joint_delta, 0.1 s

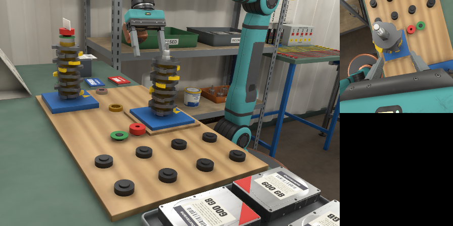R joints -14 -8 99 27 86 94, 549 224 1066, -7 45 -89, 99 14 0, 72. Camera 833 1107 1255, -35 -86 -38, -93 35 8

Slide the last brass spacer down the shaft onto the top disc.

R545519537502434507493
